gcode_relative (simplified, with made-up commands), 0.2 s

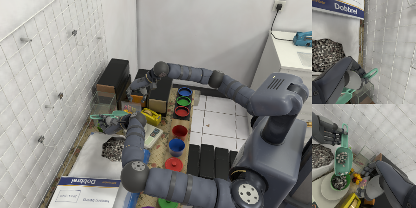R 678 -113 188, 4 4 -100, 93 37 5, 44, tips 15 18 124, 24 76 125, 6 76 125, -10 40 66, -22 39 60. L 741 97 202, 95 -31 -3, -14 -52 84, 0, tips 14 -38 124, 17 -52 125, 4 -51 126, -13 -48 121, -27 -48 109. Base. Camera 125 691 1044, 36 -65 -67, -86 -50 3

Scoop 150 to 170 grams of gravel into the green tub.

T1 G91 G1 X0.0 Y0.0 Z0.0 A0.0 B0.0 C0.0 S43.8
T2 G91 G1 X-2.9 Y-4.4 Z7.5 A2.9 B-1.6 C0.0 S0.0
